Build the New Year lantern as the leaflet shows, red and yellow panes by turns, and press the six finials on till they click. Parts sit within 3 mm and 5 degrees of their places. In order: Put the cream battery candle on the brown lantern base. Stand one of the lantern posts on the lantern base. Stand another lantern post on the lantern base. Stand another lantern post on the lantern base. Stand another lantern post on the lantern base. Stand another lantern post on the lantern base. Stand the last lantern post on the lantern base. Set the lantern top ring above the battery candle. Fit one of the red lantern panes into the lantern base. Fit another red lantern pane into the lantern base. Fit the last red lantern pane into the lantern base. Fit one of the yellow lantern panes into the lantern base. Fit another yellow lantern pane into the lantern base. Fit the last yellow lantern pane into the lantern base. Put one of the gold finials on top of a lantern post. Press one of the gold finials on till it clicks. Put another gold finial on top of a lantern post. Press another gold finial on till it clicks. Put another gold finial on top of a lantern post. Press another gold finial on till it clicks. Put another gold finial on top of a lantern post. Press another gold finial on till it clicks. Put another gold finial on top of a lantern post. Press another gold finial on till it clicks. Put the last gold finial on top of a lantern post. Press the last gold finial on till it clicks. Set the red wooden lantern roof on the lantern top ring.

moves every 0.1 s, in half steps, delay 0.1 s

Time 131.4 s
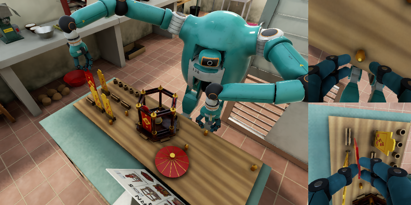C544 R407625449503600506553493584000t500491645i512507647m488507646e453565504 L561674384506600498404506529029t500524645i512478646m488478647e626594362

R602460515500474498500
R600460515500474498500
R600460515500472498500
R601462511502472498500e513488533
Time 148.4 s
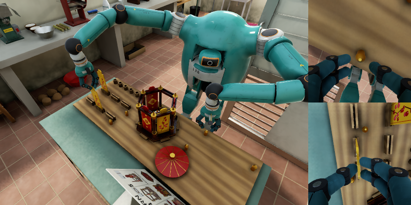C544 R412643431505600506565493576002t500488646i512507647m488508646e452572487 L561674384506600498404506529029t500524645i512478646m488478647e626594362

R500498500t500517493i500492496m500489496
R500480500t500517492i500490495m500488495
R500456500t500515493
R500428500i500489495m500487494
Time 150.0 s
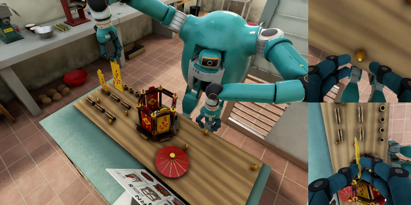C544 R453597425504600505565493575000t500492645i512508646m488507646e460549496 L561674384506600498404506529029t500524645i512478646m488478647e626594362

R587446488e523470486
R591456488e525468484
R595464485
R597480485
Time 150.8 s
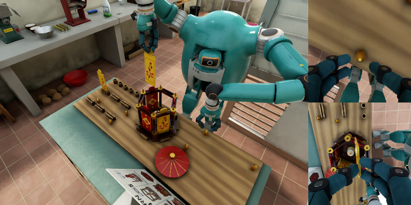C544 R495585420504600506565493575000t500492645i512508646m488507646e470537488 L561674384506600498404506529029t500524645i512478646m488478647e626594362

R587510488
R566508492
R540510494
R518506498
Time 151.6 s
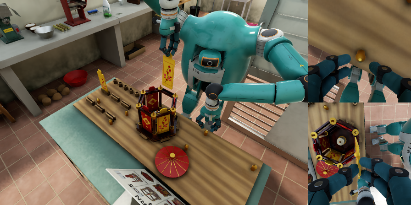C544 R513588418504600506565493575000t500492645i512508646m488507646e477533481 L561674384506600498404506529029t500524645i512478646m488478647e626594361

R506526501500494500500
R506534501500496500500
R502534502
R500534500
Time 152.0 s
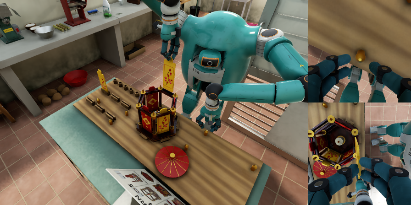C544 R514594418504600506563492577000t500492645i512508646m488507646e476534480 L561674384506600498404506529029t500524645i512478646m488478647e626594361

R498536500
R498552500500500498500
R496570500m500486493e487518491
R496590500500500498500e489522485
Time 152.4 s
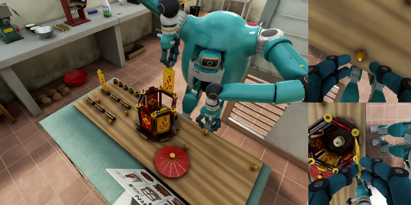C544 R514604418505600506563492577000t500492645i512508646m488507646e474537479 L561674384506600498404506529029t500524645i512478646m488478647e626594361

R498602500
R500602500
R500588500
R500568500
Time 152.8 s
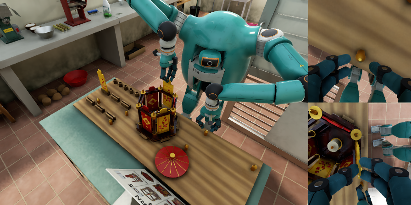C544 R513625418505600506563492577000t500491645i512508646m488507646e471543474 L561674384506600498404506529029t500524645i512478646m488478647e626594361

R500550500
R500538500
R500532500
R500520500
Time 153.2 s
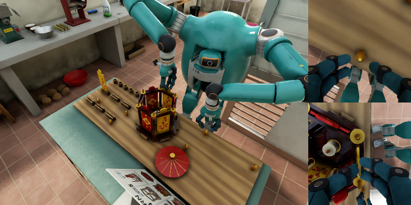C544 R513637418506600506563492577000t500491645i512508646m488507646e469548469 L561674384506600498404506529029t500524645i512478646m488478647e626594361

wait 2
Rt500510495i500492496m500490495
Rt500503499i500497499m500496499
R500500500t500499500i500501500m500501500
R500496502t500498500i500502500m500502500
R498480500t500497500i500503500m500503500
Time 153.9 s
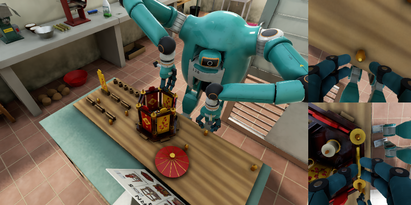C544 R513637418505600506563492577001t500490645i512509646m488508646e469549469 L561674384506600498404506529029t500524645i512478646m488478647e626595361

R496458502t500496500i500504500m500504500e504482518
R481448510t500494500i500506500m500507500e497476536
R460452522t500496500i500504500m500505500
R433478534t500495500i500506500m500506500
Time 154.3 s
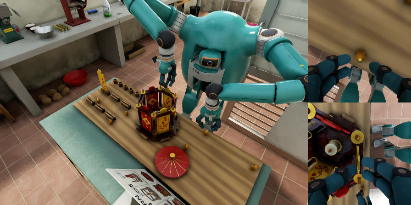C544 R510629420505600506563492577011t500485645i512513646m488513646e468545477 L561674384506600498404506529029t500524645i512478646m488478647e626595361

R414498544
R404510551
R404506551
R404506551e477522578
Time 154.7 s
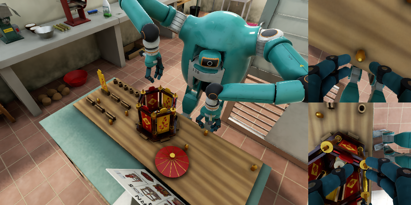C544 R494628428506600505563492577019t500481645i512518646m488517646e461549490 L561674384506600498404506529029t500524645i512478646m488478647e626594361

R406506549e485520574
R406504549500502502500
R404506551
R404504551
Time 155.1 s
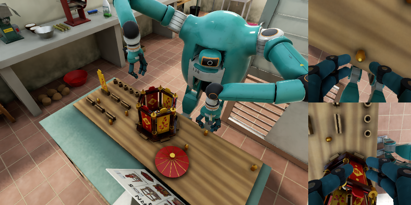C544 R471629440506600505564492577019t500481645i512518646m488517646e456556511 L561674384506600498404506529029t500524645i512478646m488478647e626594362

R404504549
R406504549
R406504549502502502500
R404504549
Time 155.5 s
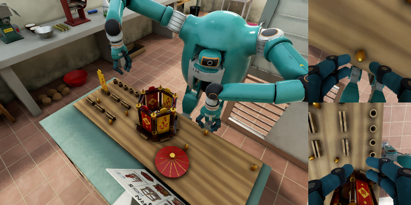C544 R450630451506600505564492576019t500481645i512518646m488517646e456561522 L561674384506600498404506529029t500524645i512478646m488478647e626594362

R404504549
R406504551e504506518
R406504551
R410504546
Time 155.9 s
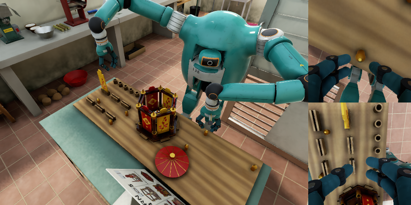C544 R432631460506600506565492576019t500481645i512518646m488517646e456563526 L561674384506600498404506529029t500524645i512478646m488478647e626594362

R419506541
R440510530
R465514517
R487510507500502502500
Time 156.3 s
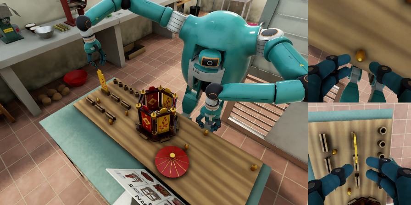C544 R415632469506600506565492576019t500481645i512518646m488517646e456565525 L561674384506600498404506529029t500524645i512478646m488478647e626594362

R496504502
R500500500500500502500
R500500500
R500502500
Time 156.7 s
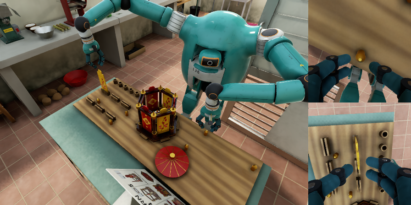C544 R413633470505600506565493576019t500481645i512518646m488517646e455565525 L561674384506600498404506529029t500524645i512478646m488478647e626594362

R500520500
R500540500t500504500i500497500m500497500
R500544500i500496500m500496500
R500536500t500504500
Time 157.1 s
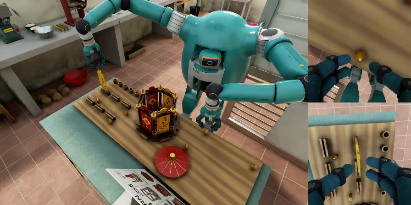C544 R413638470505600506565493576019t500482645i512518646m488517646e455566525 L561674384506600498404506529029t500524645i512478646m488478647e626594362

R500520500t500504500i500496500m500496500
Rt500504500i500496500m500496500
R500500500t500504500i500496500m500496500
Rt500504500i500496500m500496500
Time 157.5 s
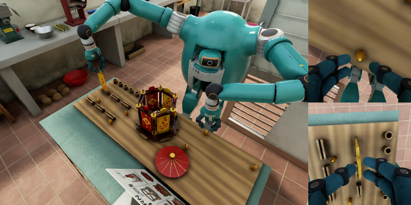C544 R413643470505600506565493576007t500487645i512513646m488512646e454567524 L561674384506600498404506529029t500524645i512478646m488478647e626594362

Rt500504500i500496500m500496500
Rt500504500i500496500m500496500
Rt500499500i500495500m500501500
Rt500502499i500498499m500498499
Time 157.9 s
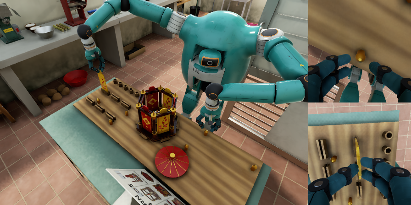C544 R413643470505600506565493576001t500490646i512509647m488509647e454567524 L561674384506600498404506529029t500524645i512478646m488478647e626594362

Rt500509496i500495497m500494497
R500498500t500515492i500491495m500489495
R500478500t500516492i500489495m500488495
R500452500
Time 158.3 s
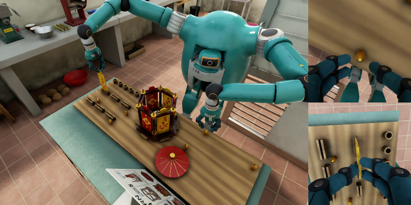C544 R413641470505600506565493576000t500492645i512508646m488508646e455567524 L561674384506600498404506529029t500524645i512478646m488478647e626594362

R502422498
R507406491500502500500e508480501
R530412471500514500500e507474491
R552428449500524500500
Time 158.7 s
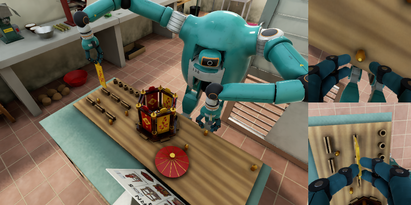C544 R414625468505600505567493574000t500492645i512508646m488508646e456564526 L561674384506600498404506529029t500524645i512478646m488478647e626594362

R566446436502530500500
R574456429500534498500
R576460427500536498500
R576458427500534500500
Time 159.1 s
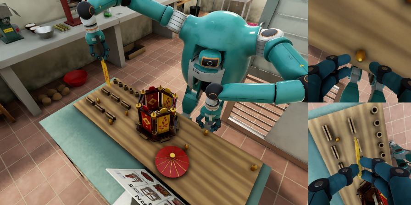C544 R431612452506600504584493554000t500492645i512508646m488508646e457558519 L561674384506600498404506529029t500524645i512478646m488478647e626594362

R576458427500534500500
R576458427500534500500e512464451
R574460429500534498500e515462448
R574460429498536498500e517464448
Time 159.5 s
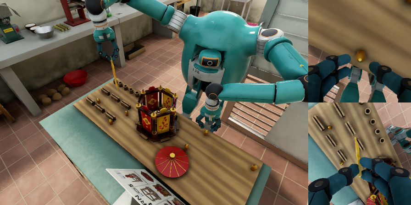C544 R446604439506600503594493534000t500492645i512508646m488508646e458553511 L561674384506600498404506529029t500524645i512478646m488478647e626594362

R574462429498536500500e519466442
R576456427498534500500e525464440
R576458427500534498500e530464437
R574462429500534498500
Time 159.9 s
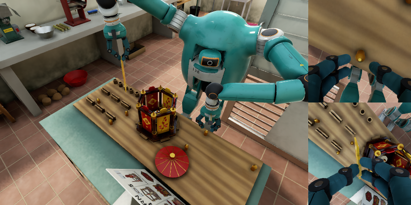C544 R464594421507600501600493505000t500492645i512508646m488508646e464543495 L561674384506600498404506529029t500524645i512478646m488478647e625594362

R570464431498532500500
R565470438498528500500
R548484455500522500500
R530496471500514500500
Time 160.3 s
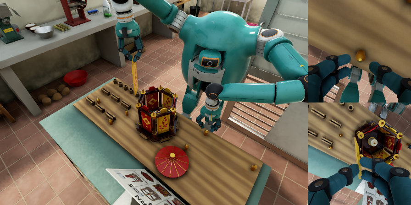C544 R477588409507600499599493486000t500492645i512508646m488508646e470538485 L561674384506600498404506529029t500524645i512478646m488478647e626594361

R513502487
R502500498498502498500
hold
R500500500500500500500
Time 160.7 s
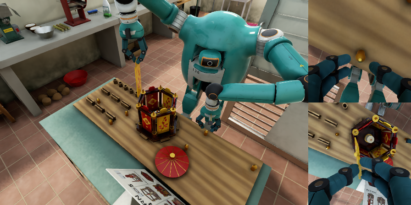C544 R479588407508600498598492481000t500492645i512508646m488508646e472538482 L561674384506600498404506529029t500524645i512478646m488478647e626594361

hold
R500502500
R504512500
R510524499
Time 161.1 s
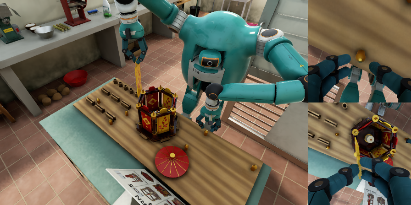C544 R480589406507600498598493481000t500492645i512508646m488508646e472538482 L561674384506600498404506529029t500524645i512478646m488478647e626594361

R508532499500498500500
R502534500
R500534500
R498538500
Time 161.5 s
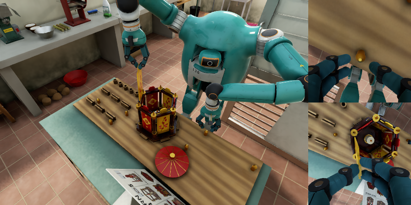C544 R481597406507600499598493482000t500492645i512508646m488508646e470540482 L561674384506600498404506529029t500524645i512478646m488478647e626594361

R496552502498500498500e490510503
R494570503498500496500
R496588500500500496500
R496604500
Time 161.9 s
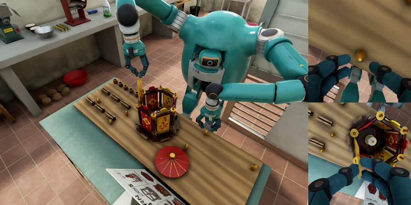C544 R480609407509600498598491482000t500492645i512508646m488508646e468542482 L561674384506600498404506529029t500524645i512478646m488478647e626594362

R498600500
R500588500
R502570502
R500552500
